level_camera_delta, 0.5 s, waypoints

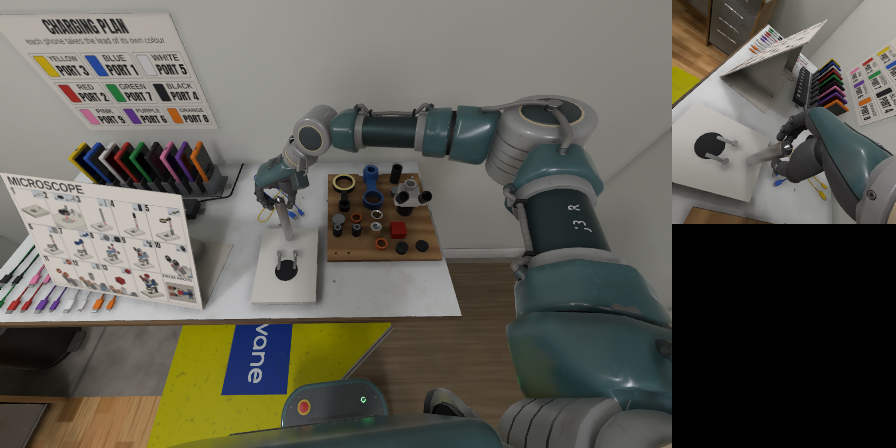R -137 465 391, 1 100 0, -100 1 9, 28, tips 15 25 124, 23 68 125, 6 68 125, -10 40 65, -21 39 59. Base. Head -6 55. Camera 641, 0 81 58, 100 1 0

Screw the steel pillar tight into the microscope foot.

R500501499500395500501t500500500i500500500m500500500r500500500l500500500 B500500500
